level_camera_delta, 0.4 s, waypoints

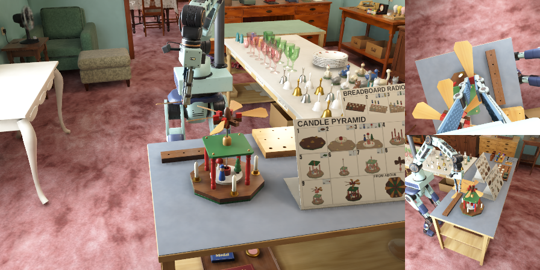R -66 482 1243, -12 99 -5, -21 2 98, 13. Base. Camera 794, -1 45 89, 100 2 0

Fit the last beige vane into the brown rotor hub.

R536462475501436500493 B500500500
